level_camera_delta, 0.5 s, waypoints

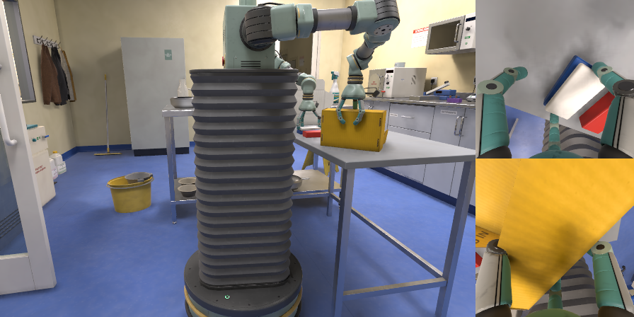R 471 152 1205, -5 100 -5, -57 -7 -82, 46, tips 0 -36 147, 23 16 147, -23 16 147. L 391 235 1641, 0 100 0, 94 0 -34, 115, tips 0 72 146, 49 -28 147, -58 -35 146. Base. Camera 1071, 0 25 97, 100 1 0

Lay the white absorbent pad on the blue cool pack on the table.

R500501500500500500497t500502499i499497499m501498499 L502500499500500500484t501493501i499500500m506508501 B500500500
